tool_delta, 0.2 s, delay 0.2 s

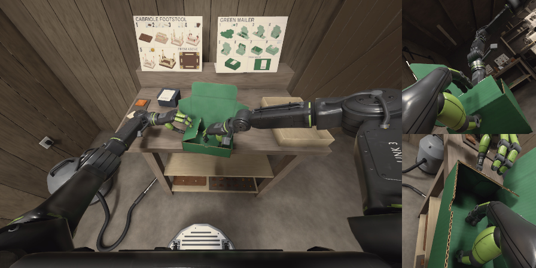R 60 532 407, 1 100 2, -85 0 53, 56, tips 15 11 125, 24 83 125, 6 83 125, -10 40 66, -21 39 60. L -69 459 435, 82 56 -12, -55 83 10, 52, tips 15 -14 124, 24 -81 126, 6 -81 126, -9 -40 66, -21 -39 60. Base. Head 0 49. Camera 1410, 0 75 66, 100 0 0

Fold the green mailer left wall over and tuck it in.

R500497512500500500499t500501500i500499499m500499500r500500500l500500499 L499499509473500500502t500501500i500500500m500500500r500500500l500500500 B500500500 E500499
